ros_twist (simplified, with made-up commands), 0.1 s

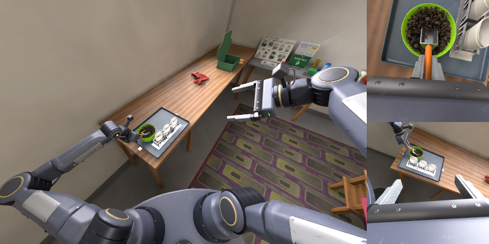R 347 -229 434, 53 61 -59, 84 -42 33, 110. L 518 201 75, 39 -30 -87, -61 -79 0, 13. Base. Camera 48 12 719, 64 -13 -76, -17 -98 2

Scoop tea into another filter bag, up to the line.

right_twist: {linear: {x: 0.000, y: 0.000, z: 0.000}, angular: {x: 0.00, y: 0.00, z: 0.00}}
right_gripper: {position: 0.110}
left_twist: {linear: {x: 0.015, y: -0.013, z: -0.020}, angular: {x: -0.29, y: -0.40, z: 0.00}}
left_gripper: {position: 0.000}
cmd_vel: {linear: {x: 0.000, y: 0.000}, angular: {z: 0.00}}
